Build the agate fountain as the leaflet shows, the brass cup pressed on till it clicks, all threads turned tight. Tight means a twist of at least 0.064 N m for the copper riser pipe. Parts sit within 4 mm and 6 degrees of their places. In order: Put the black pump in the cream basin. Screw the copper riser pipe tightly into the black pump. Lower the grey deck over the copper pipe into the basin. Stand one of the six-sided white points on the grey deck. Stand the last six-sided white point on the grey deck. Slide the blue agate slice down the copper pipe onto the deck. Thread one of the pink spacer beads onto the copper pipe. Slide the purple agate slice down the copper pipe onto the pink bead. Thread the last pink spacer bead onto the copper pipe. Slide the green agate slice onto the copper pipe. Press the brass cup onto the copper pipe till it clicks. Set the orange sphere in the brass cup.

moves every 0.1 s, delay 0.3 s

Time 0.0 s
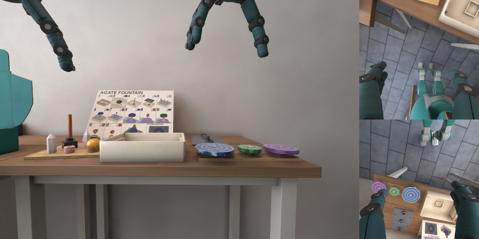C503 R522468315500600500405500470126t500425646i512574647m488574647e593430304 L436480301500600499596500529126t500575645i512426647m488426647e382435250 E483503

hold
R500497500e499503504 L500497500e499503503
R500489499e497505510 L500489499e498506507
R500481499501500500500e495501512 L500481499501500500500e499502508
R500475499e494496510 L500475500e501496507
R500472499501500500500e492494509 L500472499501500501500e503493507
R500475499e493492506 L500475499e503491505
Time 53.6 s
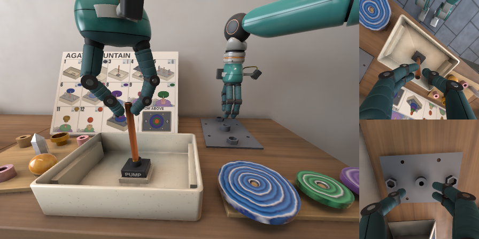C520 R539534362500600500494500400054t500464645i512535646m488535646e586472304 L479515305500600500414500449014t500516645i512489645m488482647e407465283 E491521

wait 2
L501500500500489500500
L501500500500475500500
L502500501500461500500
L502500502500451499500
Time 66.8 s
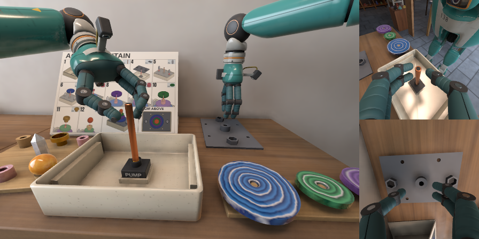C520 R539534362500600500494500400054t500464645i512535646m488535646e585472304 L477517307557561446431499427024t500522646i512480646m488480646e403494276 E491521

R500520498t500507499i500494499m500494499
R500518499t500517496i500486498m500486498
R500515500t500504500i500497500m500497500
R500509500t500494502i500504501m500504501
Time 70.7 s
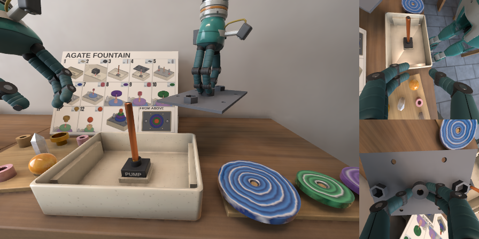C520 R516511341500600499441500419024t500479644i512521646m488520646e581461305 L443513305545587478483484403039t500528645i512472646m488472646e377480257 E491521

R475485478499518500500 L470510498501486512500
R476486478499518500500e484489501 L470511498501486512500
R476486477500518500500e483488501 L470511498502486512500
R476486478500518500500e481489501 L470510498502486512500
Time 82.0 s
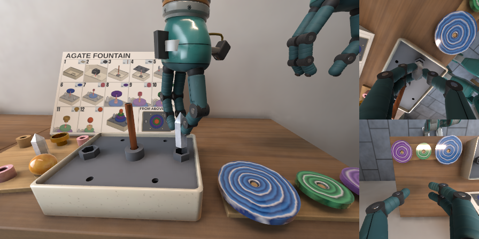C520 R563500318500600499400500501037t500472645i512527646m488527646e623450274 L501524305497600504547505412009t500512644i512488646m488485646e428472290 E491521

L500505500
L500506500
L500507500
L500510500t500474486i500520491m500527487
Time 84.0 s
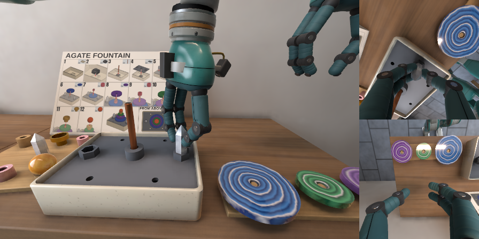C520 R563499318500600499400500501037t500472645i512527646m488527646e623450274 L501529305494600504549506413007t500511643i512488646m488485646e430474290 E491521

Lt500493497i500506498m500507498
Lt500501500i500499500m500499500
Lt500502500i500498500m500498500
Lt500502500i500497500m500497500
Lt500502500i500497500m500497500
Li500497500
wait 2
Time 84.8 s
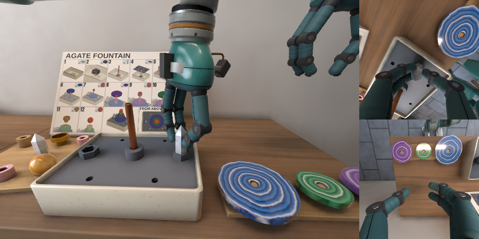C520 R563499318500600499400500501037t500472645i512527646m488527646e623450274 L501529305495600504549506413013t500514644i512486646m488482646e430474290 E491521

hold
L500489500t500510501i500491501m500492500
L499477500t500512501i500490501
L495469504500499500500m500494500
L488469509500495500500
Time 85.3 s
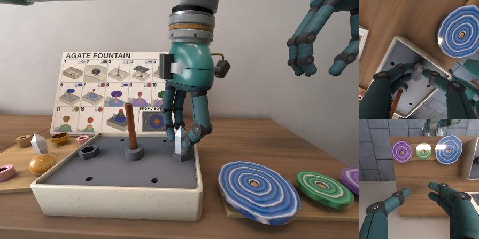C520 R563499318500600499400500501037t500472645i512527646m488527646e623450274 L501529304494600504549506413017t500516644i512482646m488480646e430474290 E491521

L476479517500485499500t500502500
L464492524500476499500
L457502526499472499500t500501500
R500500500 L454507524499472499500
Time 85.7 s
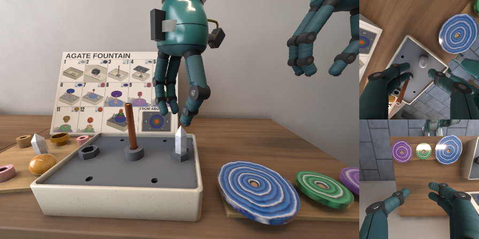C520 R563499318500600500400500501037t500472645i512527646m488527646e623450274 L497517307495600504554506416037t500527645i512473647m488473647e428468290 E491521

L452509519500472499500
L450509514500471499500
L449509511500471499500
L448510509500471499500
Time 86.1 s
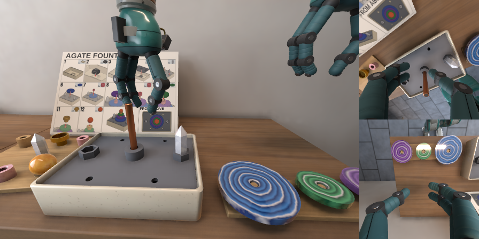C520 R563499318500600499400500501037t500472645i512527646m488527646e623450273 L478518318495600501584504446038t500528645i512473647m488473647e415468286 E491521

L448509506501471499500
L448509503501471499500
L448509500500471499500
L448509497500472499500
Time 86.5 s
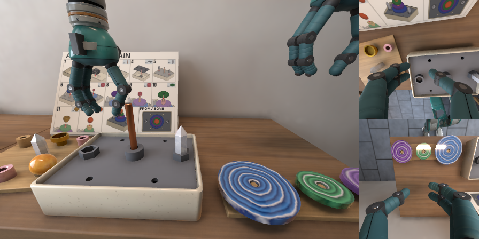C520 R563499318500600499400500501037t500472645i512527646m488527646e623450273 L456522323497600499599502487038t500528645i512473647m488473647e400470279 E491521

L451508494501475499500
L457507492501477500500
L467505492500482500500
L478504495500488500500
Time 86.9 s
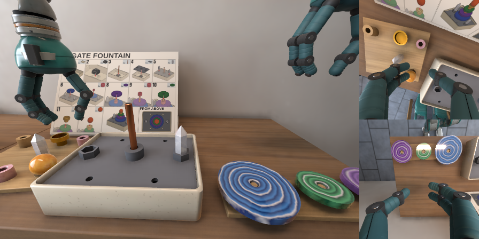C520 R563499318500600499400500501037t500472645i512527646m488527646e623450273 L433525322500600499595501530038t500528645i512473647m488473647e385471268 E491521

L489502498500494500500
L496501499
hold
hold
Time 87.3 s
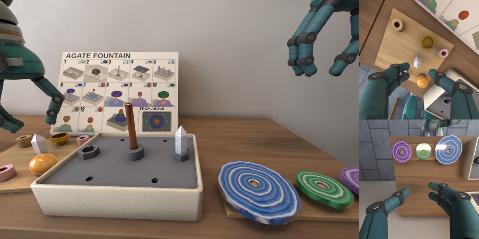C520 R563499318500600499400500501037t500472645i512527646m488527646e623450273 L420528320500600499585500552038t500528645i512473647m488473647e377471259 E491521

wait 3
L501508500500502500500i500501500m500501500
L501516500t500492498i500507498m500507498
L500519500499501499500t500498500i500503500m500503500
L500519501t500493499i500506499m500505499
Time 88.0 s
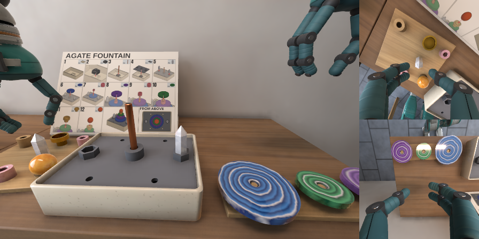C520 R563499318500600499400500501037t500472645i512527646m488527646e623450273 L420528320500600499585500552038t500528645i512473647m488473647e377471258 E491521

L500518500500501500500t500484495i500513497m500513497
L500516500t500498500i500502500m500502500
L500509500t500506502i500495501m500496501
Lt500511503i500491502m500492502
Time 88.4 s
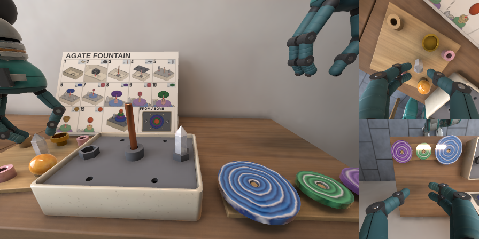C520 R563499318500600499400500501037t500472645i512527646m488527646e623450274 L420535320501600498586500550029t500524644i512477646m488477646e377474258 E491521

L500500500t500506502i500495501m500495501
Lt500497501i500503501m500503501
Lt500496500
Lt500495500i500505500m500505500
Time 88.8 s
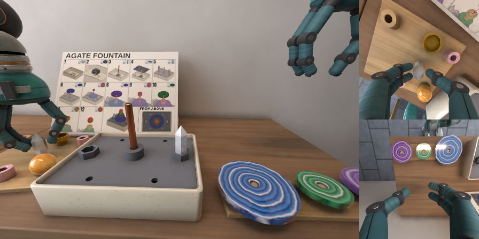C520 R563499318500600499400500501037t500472645i512527646m488527646e623450274 L420539320501600499587500550028t500523645i512478646m488478646e377476258 E491521

Lt500495500i500506500m500506500
Lt500495500i500506500m500505500
Lt500495500i500506500m500505500
Lt500495500i500506500m500506500
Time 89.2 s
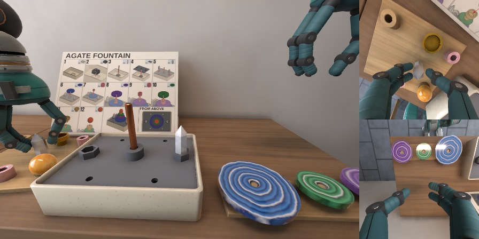C520 R563499318500600499400500501037t500472645i512527646m488527646e623450273 L420539320501600499587500550024t500521645i512480647m488480647e377476258 E491521

Lt500494498i500505498m500505498
Lt500480490i500515493m500516493
Lt500469481i500524487m500525487
Lt500469480i500524487m500525487
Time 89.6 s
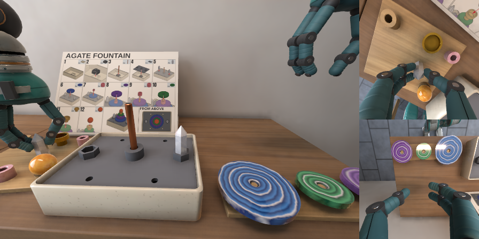C520 R563499318500600499400500501037t500472645i512527646m488527646e623450273 L420539320501600499587500550014t500517646i512486647m488485647e377476258 E491521

Lt500469480i500525486m500526486
Li500526486m500527486
Lt500469480
hold
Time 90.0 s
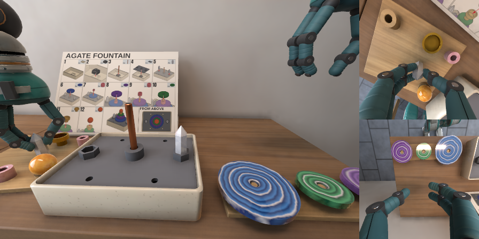C520 R563499318500600499400500501037t500472645i512527646m488527646e623450273 L420539320501600499587500550008t500513644i512488646m488487646e377476258 E491521

R499501499499501500500t500495500i500505500m500505500 L500498500
R493506495499504500500t500486500i500513500m500513500 L500490500
R486514490500507500500t500479500i500521500m500521500 L502479499
R479522484500510500500t500475500i500525500m500526500 L509471497500502500500
R473527480500513500500t500474500i500527500m500527500e492505512 L518469494500506501500
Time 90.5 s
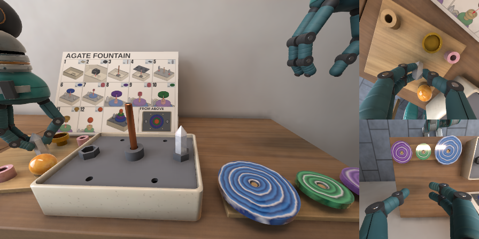C520 R563500318500600499400500502042t500470645i512529646m488529647e623450274 L420539320501600499587500550008t500513644i512488646m488487646e377476258 E491521

R469530478500514500500t500473500i500526500m500527500 L531475491500513502500
R467531477500515500500i500516500m500519499 L542484487499520502500e514493517
R467532476500516500500t500491500i500510499m500510499 L547491485499522502500e518496520
R468532476500516500500t500497500 L549493484499521502500e520499521
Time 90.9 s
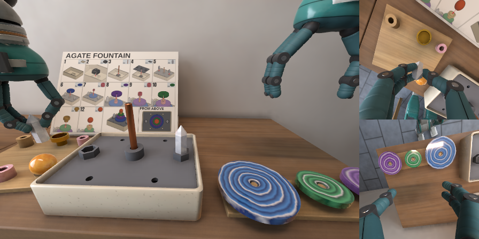C520 R553510310500600499402500519103t500440646i512559647m488559647e620452277 L426526318500600499590501544008t500513643i512488646m488487646e378471259 E491521

R470530478500515501500 L546495485499520501500e522501521
R472527480500514501500i500501500 L541496487500518501500
R478521484500511500500 L529501490500513501500
R485515489500507500500 L518505494499508500500
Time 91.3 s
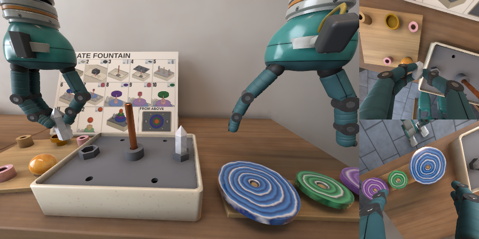C520 R538524300501600500409501541126t500425646i512573646m488574646e613458287 L446522311496600499599504513008t500513643i512488646m488487646e385470268 E491521

R493507495500504500500 L508504498
hold
hold
R500500500 L500500500500500500500
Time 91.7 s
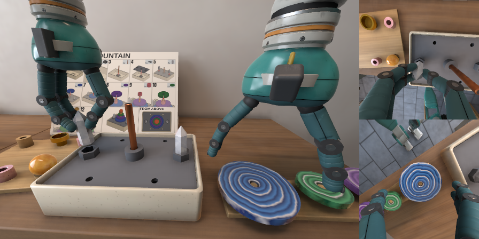C520 R530533294500600500416500554126t500425646i512574646m488574646e604466294 L457523307495600499600505496008t500513643i512488646m488487646e393471274 E491521

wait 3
L500504499501500502500
L499507498501500503500
L499507499500500503500
L500505500
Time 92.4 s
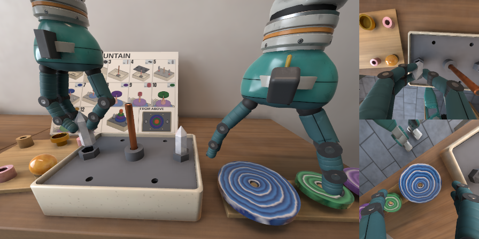C520 R530533294500600500416500554126t500425646i512574646m488574646e604466295 L457523307495600499600505496008t500513643i512488646m488487646e393471274 E491521

L500505500
L500505500
L500506500
L500508499
